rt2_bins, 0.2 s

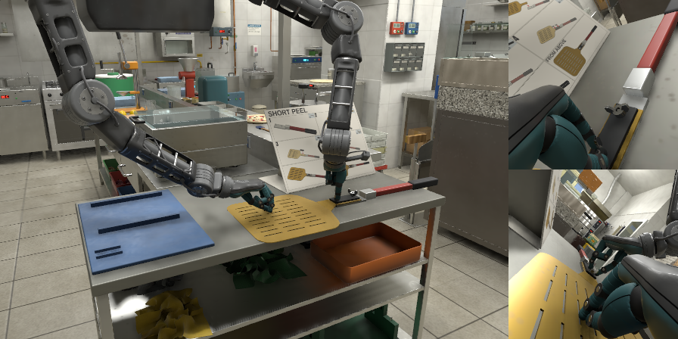R 184 247 12, 25 48 -84, 18 83 53, 0, tips 15 51 122, 25 52 126, 6 53 127, -10 41 62. L 253 469 33, -1 1 -100, 74 -67 -1, 3, tips 18 -34 124, 16 -60 125, 7 -45 62, -10 -43 56. Base. Camera 1094 -365 484, -81 51 -30, 53 85 -1

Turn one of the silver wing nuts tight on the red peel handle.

0 128 128 128 128 128 128 255 128 128 128 128 128 128 128 128 128 128 128 128 128 128 128 128 129 61 255 128 124 126 129 132 126 128 128 129 128 128 128 128 128 128
